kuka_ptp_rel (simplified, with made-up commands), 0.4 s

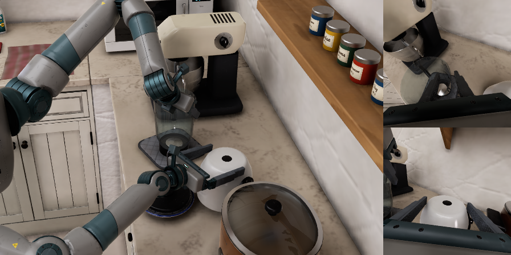R joints 65 -21 -80 68 -154 21 34, 562 524 151, 29 94 -16, 96 -29 0, 128. L joints -3 118 -8 133 -107 95 133, 362 636 185, -5 68 -73, 100 -1 -7, 46. Torso joints 712. Camera 1135 -562 1129, -44 69 -58, 83 55 2

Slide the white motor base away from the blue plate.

R: PTP_REL {A1 0.08, A2 8.54, A3 2.04, A4 17.14, A5 -1.92, A6 8.95, A7 3.71}
L: PTP_REL {A1 -1.64, A2 6.56, A3 9.80, A4 1.52, A5 10.97, A6 1.57, A7 2.11}
